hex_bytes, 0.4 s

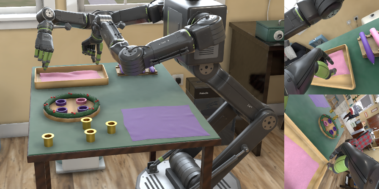R -412 622 1857, -23 97 -8, 33 0 -94, 6, tips 15 32 124, 16 61 126, 7 44 74, -10 40 66, -22 39 59. L -203 624 1941, -1 100 0, 56 1 -83, 6, tips 15 -32 124, 15 -62 125, 7 -43 74, -10 -40 67, -21 -39 60. Base. Camera 720, 0 38 93, 100 -1 0

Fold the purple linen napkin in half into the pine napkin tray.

8088127F1800800800F0E8008008008008008008008008008008008008008008007FD8097FA800800800F09800800800800800800800800800800800800800800800675C52A6B
